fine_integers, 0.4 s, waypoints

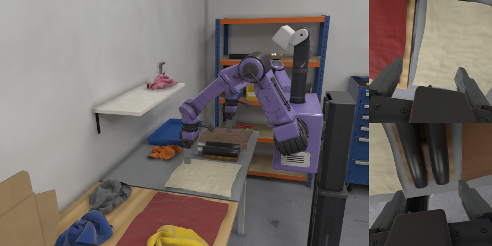R 362 -222 165, 0 0 -100, 0 -100 0, 94. L 469 162 156, 0 0 -100, 0 -100 0, 94. Base. Camera 103 1361 732, 29 -90 -32, -95 -30 -3
36189,-22211,16538,31410,21,19,9400,46888,16161,15584,-31414,-4,6,9400,0,0,0

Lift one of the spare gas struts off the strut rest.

38024,-21105,14855,31410,20,28,7100,46832,16161,15617,-31414,-3,-5,9400,1,0,-7
